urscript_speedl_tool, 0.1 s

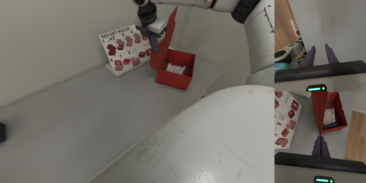R 92 295 533, 29 91 30, 72 0 -69, 2. L -406 418 -64, 14 98 11, -63 0 78, 40. Base. Head -36 50. Camera 581, 0 76 64, 100 0 0

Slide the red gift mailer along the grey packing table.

speedl(in_tool([-0.002, -0.028, -0.001, -0.14, 0.00, 0.31]), a=5) # right
rq_move(254) # right
speedl(in_tool([0.000, 0.000, 0.000, 0.00, 0.00, 0.00]), a=5) # left
rq_move(176) # left
set_base([0.000, 0.000, 0.00])
set_head([0.00, 0.00])
